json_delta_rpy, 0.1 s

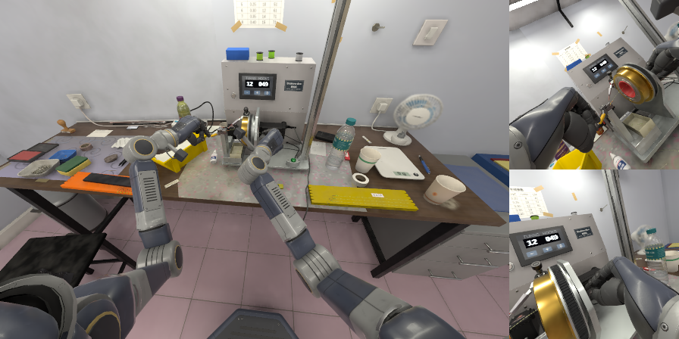R 697 26 914, 86 28 -42, 46 -79 41, 0, tips 15 42 125, 24 48 125, 7 48 126, -10 42 57, -22 41 52. L 647 238 932, 64 -30 -71, -65 30 -70, 0, tips 21 -44 80, 17 -48 125, 6 -44 75, -10 -40 66, -22 -39 60. Base. Head 6 43. Camera 117 9 1271, 73 7 -68, 10 -100 0

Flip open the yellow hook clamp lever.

{"right": {"position": {"x": -0.4, "y": -0.1, "z": 0.0}}, "left": {"position": {"x": 5.4, "y": 0.1, "z": 0.2}, "rotation": {"roll": -0.2, "pitch": -0.2, "yaw": 0.0}}}
